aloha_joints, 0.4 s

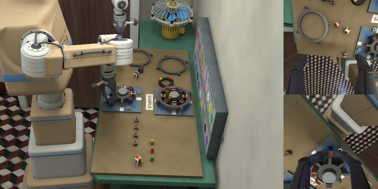R joints 83 -12 -115 93 -67 -8 68, 261 -14 884, 0 0 -100, -60 80 0, 14, tips 0 -15 145, 0 16 146. L joints 108 37 -122 119 -65 2 -102, 336 271 988, 0 0 -100, 0 -100 0, 126, tips 0 75 146, 0 -74 147. Torso joints 605. Base. Camera 221 -1295 2049, 11 74 -66, 99 -12 3
[1.883, 0.652, -2.132, 2.074, -1.129, 0.034, -1.780, 1.00, 0.000, 0.075, 0.146, 0.000, -0.074, 0.147, 1.452, -0.213, -2.008, 1.622, -1.164, -0.148, 1.193, 0.11, 0.000, -0.015, 0.145, 0.000, 0.016, 0.146, 0.605, 0.000, 0.000, 0.000]

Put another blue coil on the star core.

[1.882, 0.652, -2.132, 2.074, -1.129, 0.034, -1.780, 1.00, 0.000, 0.075, 0.146, 0.000, -0.074, 0.147, 1.450, -0.194, -2.010, 1.614, -1.135, -0.159, 1.155, 0.00, 0.000, 0.008, 0.133, 0.000, -0.020, 0.126, 0.605, 0.000, 0.000, 0.000]
